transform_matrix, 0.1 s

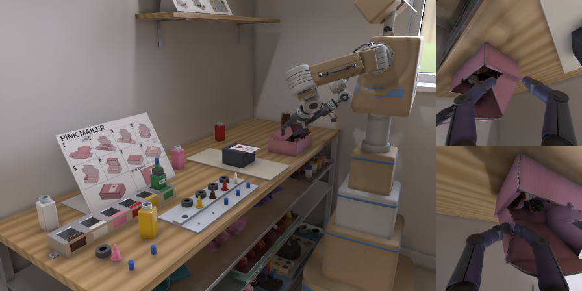R 373 -104 123, 75 23 -62, -32 95 -4, 0, tips 0 -6 145, 0 8 146. L 368 163 128, 51 -35 -78, 66 75 10, 45, tips 0 31 146, 0 -30 147. Base. Camera -154 1665 578, 50 -81 -31, -85 -52 -1
right matrix: -0.575 -0.325 0.751 0.373 -0.230 0.945 0.233 -0.104 -0.785 -0.039 -0.618 0.123; gripper: 0.000; thumb: 0.000 -0.006 0.145; index: 0.000 0.008 0.146
left matrix: -0.551 0.657 0.514 0.368 0.564 0.747 -0.351 0.163 -0.615 0.096 -0.782 0.128; gripper: 0.045; thumb: 0.000 0.031 0.146; index: 0.000 -0.030 0.147
base: 0.000 0.000 0.000

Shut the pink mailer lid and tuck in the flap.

right matrix: -0.577 -0.327 0.748 0.372 -0.233 0.944 0.233 -0.103 -0.782 -0.040 -0.621 0.122; thumb: 0.000 0.009 0.138; index: 0.000 -0.020 0.128
left matrix: -0.534 0.744 0.401 0.377 0.678 0.660 -0.322 0.187 -0.505 0.100 -0.857 0.139; gripper: 0.046; thumb: 0.000 0.032 0.146
